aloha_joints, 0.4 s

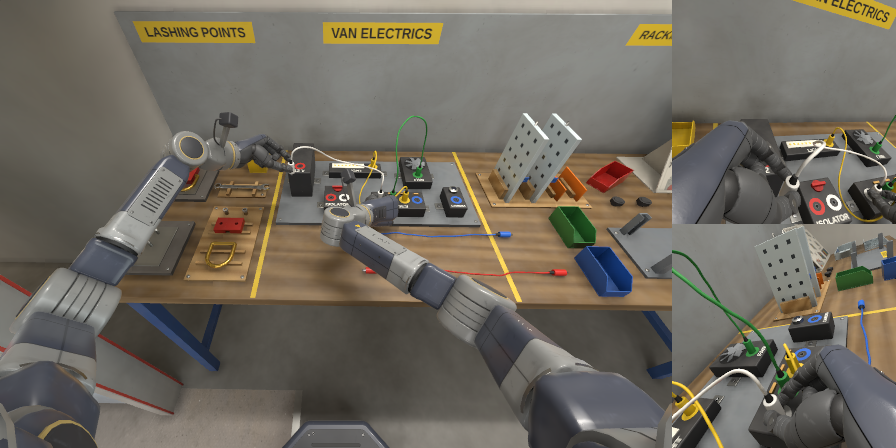R joints -1 51 -63 51 -24 -86 163, 691 -122 63, 85 -4 -53, -1 -100 7, 1, tips 21 36 124, 16 59 126, 7 45 63, -10 43 56, -22 42 51. L joints 35 63 -59 61 88 -49 20, 684 118 183, 3 -77 -63, -100 1 -5, 4, tips 15 -34 124, 15 -60 125, 7 -44 64, -10 -42 57, -22 -41 51. Torso joints 554. Base. Head 0 49. Camera 109 1 613, 66 0 -75, 0 -100 0
[0.615, 1.107, -1.037, 1.060, 1.535, -0.849, 0.346, 0.04, 0.015, -0.034, 0.124, 0.015, -0.060, 0.125, 0.007, -0.044, 0.064, -0.010, -0.042, 0.057, -0.022, -0.041, 0.051, -0.020, 0.883, -1.096, 0.884, -0.421, -1.496, 2.842, 0.01, 0.021, 0.036, 0.124, 0.016, 0.059, 0.126, 0.007, 0.045, 0.063, -0.010, 0.043, 0.056, -0.022, 0.042, 0.051, 0.554, 0.000, 0.000, 0.000, 0.000, 0.848]

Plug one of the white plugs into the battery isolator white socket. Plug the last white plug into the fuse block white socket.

[0.452, 1.071, -1.069, 0.966, 1.515, -0.691, 0.361, 0.00, 0.016, -0.040, 0.122, 0.016, -0.054, 0.123, 0.007, -0.044, 0.064, -0.011, -0.043, 0.057, -0.021, -0.041, 0.051, -0.028, 0.882, -1.092, 0.860, -0.405, -1.483, 2.845, 0.00, 0.018, 0.061, 0.113, 0.021, 0.032, 0.113, 0.007, 0.045, 0.063, -0.010, 0.043, 0.056, -0.022, 0.042, 0.051, 0.553, 0.000, 0.000, 0.000, 0.001, 0.848]
